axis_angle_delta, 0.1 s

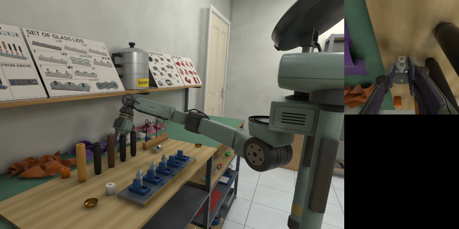R 898 -16 56, 1 44 -90, -100 1 0, 22. Base. Camera 190 706 427, 47 -86 -19, -87 -49 3

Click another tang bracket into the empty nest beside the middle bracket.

position: 0.2 -0.6 5.0; rotation: -0.19 0.06 -0.98 3.6; gripper: 0.0
base: 0.0 0.0 0.0
